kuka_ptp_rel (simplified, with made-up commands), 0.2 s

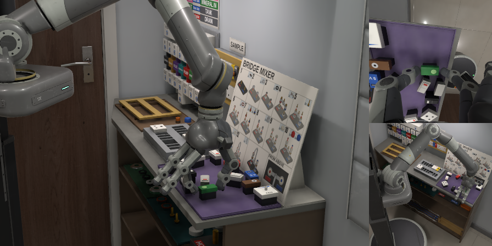R joints -36 60 -50 97 38 61 84, 626 2 45, -3 -3 -100, -73 -68 4, 48, tips 0 -37 176, 30 125 157, 0 35 178, -30 125 157. Torso joints 853. Base. Camera 1068 -1284 633, -35 89 -30, 93 36 0

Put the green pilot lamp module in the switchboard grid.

PTP_REL {A1 0.09, A2 0.16, A3 0.03, A4 -0.25, A5 -0.07, A6 0.13, A7 0.07}
GRIP(41.0)
SET_thumb({thumb_x 0.0, thumb_y 2.8, thumb_z 0.4})
SET_middle({middle_x 0.0, middle_y -2.1, middle_z 0.0})
